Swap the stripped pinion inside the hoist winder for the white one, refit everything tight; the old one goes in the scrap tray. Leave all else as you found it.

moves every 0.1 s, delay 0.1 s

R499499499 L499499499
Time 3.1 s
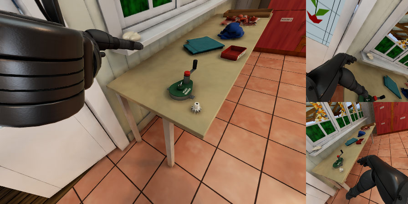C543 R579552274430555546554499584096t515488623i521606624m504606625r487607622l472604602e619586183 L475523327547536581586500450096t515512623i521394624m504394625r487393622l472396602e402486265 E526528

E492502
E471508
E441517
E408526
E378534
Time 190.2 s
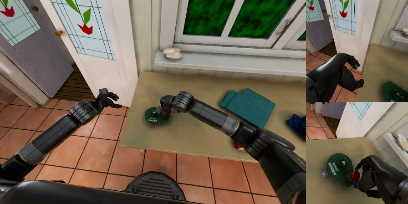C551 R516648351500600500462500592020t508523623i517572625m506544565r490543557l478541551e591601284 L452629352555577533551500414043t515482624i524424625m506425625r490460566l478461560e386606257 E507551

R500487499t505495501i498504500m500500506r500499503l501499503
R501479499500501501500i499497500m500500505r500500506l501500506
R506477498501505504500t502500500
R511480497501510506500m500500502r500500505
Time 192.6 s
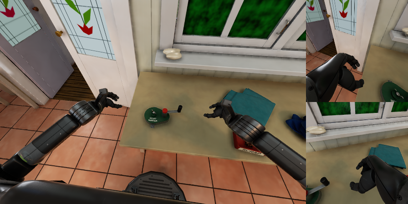C551 R571630338454578543567499574029t515516624i515577625m506544574r490540566l479539559e622597236 L452629352555577533551500414043t515482624i524424625m506425625r490460566l478461560e385606257 E507551

R506499499
R501500500500501500500
hold
hold
hold
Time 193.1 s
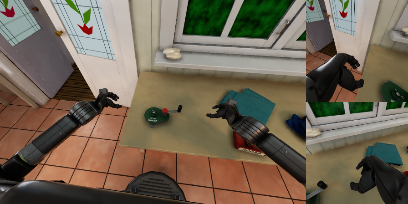C551 R573630338454577545570501571029t515516624i515577625m506544574r490540566l479539559e623596234 L452629352555577533551500414043t515482624i524424625m506425625r490460566l478461560e385606257 E507551

hold
hold
R499500501
R499500502
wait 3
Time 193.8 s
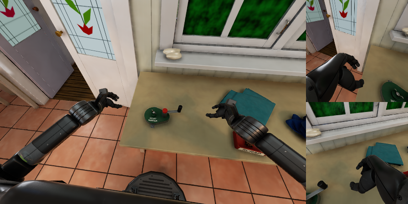C551 R573630338454577545570500571029t515516624i515577625m506544574r490540566l479539559e623597234 L452629352555577533551500414043t515482624i524424625m506425625r490460566l478461560e385606257 E507551

hold
hold
hold
hold
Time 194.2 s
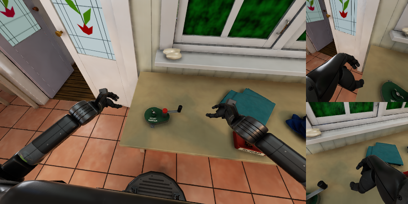C551 R573630338454577545570500571029t515516624i515577625m506544574r490540566l479539559e623597234 L452629352555577533551500414043t515482624i524424625m506425625r490460566l478461560e385606257 E507551

hold
hold
hold
hold
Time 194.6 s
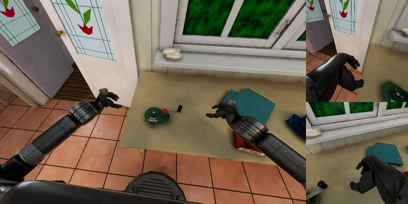C551 R573630338454577545570500571029t515516624i515577625m506544574r490540566l479539559e623597234 L452629352555577533551500414043t515482624i524424625m506425625r490460566l478461560e385606257 E507551

done
